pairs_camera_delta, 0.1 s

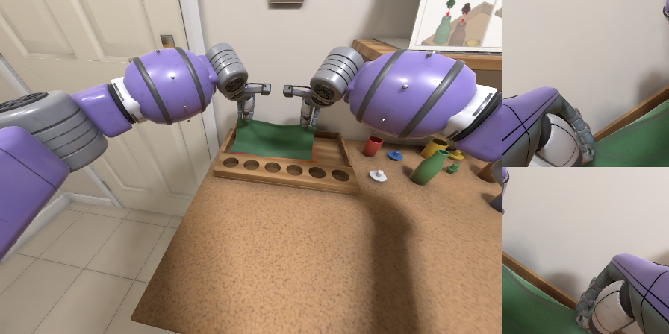R 165 -134 543, 3 61 80, 17 -79 59, 0, tips 15 44 123, 21 55 126, 4 54 124, -12 51 122. L -10 -156 567, 3 60 80, -18 79 -59, 0, tips 15 -44 122, 21 -57 124, 4 -56 124, -12 -53 122. Base. Head 8 42. Camera 361, 0 -74 -67

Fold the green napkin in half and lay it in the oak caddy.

R: position x=+1 y=+3 z=+18 rotation rx=+3.0 ry=+0.3 rz=-0.3 thumb thumb_x=+1 thumb_y=+9 thumb_z=-4 index index_x=+0 index_y=-9 index_z=-3 middle middle_x=+0 middle_y=-2 middle_z=-1 ring ring_x=+0 ring_y=+0 ring_z=+0 | L: position x=+2 y=+4 z=+18 rotation rx=+3.0 ry=+0.3 rz=-0.4 grip=+1 thumb thumb_x=+1 thumb_y=-5 thumb_z=-2 index index_x=+0 index_y=+6 index_z=-2 middle middle_x=+0 middle_y=+0 middle_z=+0 ring ring_x=+0 ring_y=+0 ring_z=+0 | base forward=+0 left=+0 turn_left=+0.0
